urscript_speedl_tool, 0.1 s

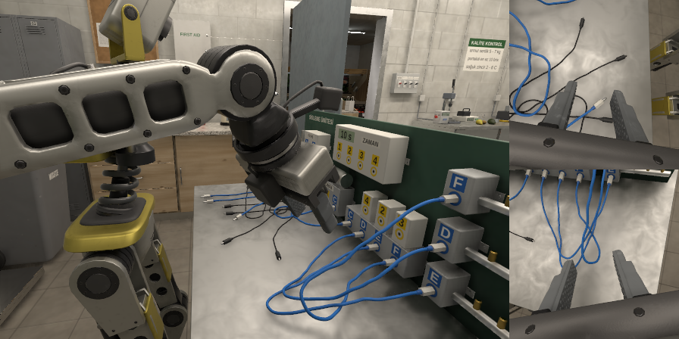R 80 160 325, 47 81 35, 60 0 -80, 45. L -17 237 890, 8 74 -66, -99 -1 -13, 42. Base. Camera 445, 0 29 96, 100 -1 0

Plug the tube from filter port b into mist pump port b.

speedl(in_tool([0.000, 0.000, 0.000, 0.00, 0.00, 0.00]), a=5) # right
rq_move(150) # right
speedl(in_tool([-0.118, 0.020, 0.136, -0.73, 0.03, 0.84]), a=5) # left
rq_move(156) # left
set_base([0.000, 0.000, 0.00])
